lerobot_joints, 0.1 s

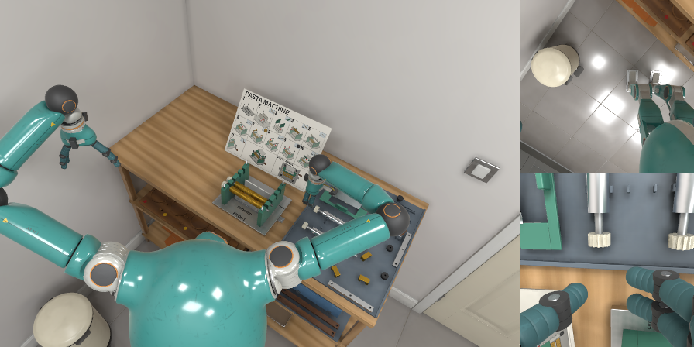R joints 99 99 -91 118 -88 74 74, 414 -399 118, 14 -9 -99, -82 55 -17, 29, tips 0 -24 145, 12 22 146, -12 22 146. L joints 150 93 -98 102 -52 115 -46, 330 330 408, 0 0 -100, 0 -100 0, 126, tips 0 75 145, 12 -74 147, -12 -74 147. Torso joints 470. Base. Camera -384 -96 1249, 63 -7 -78, -4 -100 6
{"right_j1.pos": 99.5, "right_j2.pos": 99.1, "right_j3.pos": -91.4, "right_j4.pos": 118.3, "right_j5.pos": -88.0, "right_j6.pos": 74.0, "right_j7.pos": 74.1, "right_grip.pos": 23, "right_thumb_x.pos": 0.0, "right_thumb_y.pos": -23.6, "right_thumb_z.pos": 144.8, "right_index_x.pos": 11.5, "right_index_y.pos": 22.1, "right_index_z.pos": 146.1, "right_middle_x.pos": -11.5, "right_middle_y.pos": 22.2, "right_middle_z.pos": 146.4, "left_j1.pos": 150.1, "left_j2.pos": 92.9, "left_j3.pos": -97.7, "left_j4.pos": 102.3, "left_j5.pos": -52.1, "left_j6.pos": 114.7, "left_j7.pos": -45.7, "left_grip.pos": 100, "left_thumb_x.pos": 0.0, "left_thumb_y.pos": 75.1, "left_thumb_z.pos": 145.4, "left_index_x.pos": 11.5, "left_index_y.pos": -74.1, "left_index_z.pos": 146.5, "left_middle_x.pos": -11.5, "left_middle_y.pos": -74.1, "left_middle_z.pos": 146.5, "t1.pos": 469.7, "forward.pos": 0.0, "left.pos": 0.0, "turn_left.pos": 0.0}

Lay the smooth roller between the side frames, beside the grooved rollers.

{"right_j1.pos": 95.7, "right_j2.pos": 103.8, "right_j3.pos": -92.2, "right_j4.pos": 112.7, "right_j5.pos": -83.1, "right_j6.pos": 72.0, "right_j7.pos": 61.5, "right_grip.pos": 23, "right_thumb_x.pos": 0.0, "right_thumb_y.pos": -22.8, "right_thumb_z.pos": 144.7, "right_index_x.pos": 11.5, "right_index_y.pos": 22.2, "right_index_z.pos": 146.1, "right_middle_x.pos": -11.5, "right_middle_y.pos": 22.1, "right_middle_z.pos": 146.4, "left_j1.pos": 150.1, "left_j2.pos": 92.9, "left_j3.pos": -97.7, "left_j4.pos": 102.3, "left_j5.pos": -52.1, "left_j6.pos": 114.7, "left_j7.pos": -45.7, "left_grip.pos": 100, "left_thumb_x.pos": 0.0, "left_thumb_y.pos": 75.1, "left_thumb_z.pos": 145.4, "left_index_x.pos": 11.5, "left_index_y.pos": -74.1, "left_index_z.pos": 146.5, "left_middle_x.pos": -11.5, "left_middle_y.pos": -74.1, "left_middle_z.pos": 146.5, "t1.pos": 469.7, "forward.pos": 0.0, "left.pos": 0.0, "turn_left.pos": 0.0}
